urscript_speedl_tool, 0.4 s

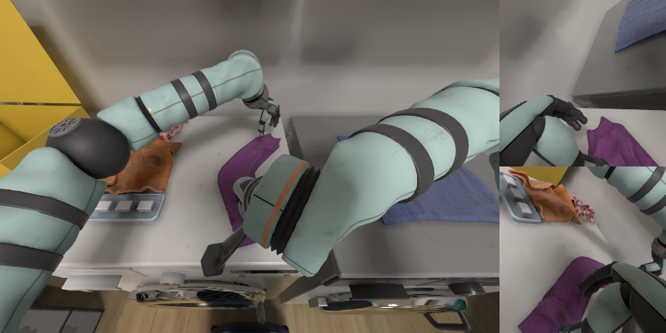R -7 299 154, -1 100 0, -33 -1 94, 51, tips 12 8 104, 18 71 105, 3 71 105. L 56 299 435, 0 100 0, -61 0 -79, 52, tips 13 -7 105, 18 -71 105, 3 -72 105. Base. Head 0 30. Camera 461, 0 74 68, 100 0 0

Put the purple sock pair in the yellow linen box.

speedl(in_tool([-0.040, -0.004, -0.002, 0.00, 0.00, 0.00]), a=5) # right
rq_move(92) # right
set_thumb([0.000, 0.000, 0.000]) # right
set_index([0.000, 0.000, 0.000]) # right
set_middle([0.000, 0.000, 0.000]) # right
speedl(in_tool([0.000, 0.020, -0.001, 0.00, 0.00, -0.07]), a=5) # left
rq_move(89) # left
set_thumb([0.000, 0.000, 0.000]) # left
set_index([0.000, 0.000, 0.000]) # left
set_middle([0.000, 0.000, 0.000]) # left
set_base([0.000, 0.000, 0.000])
set_head([0.00, 0.00])
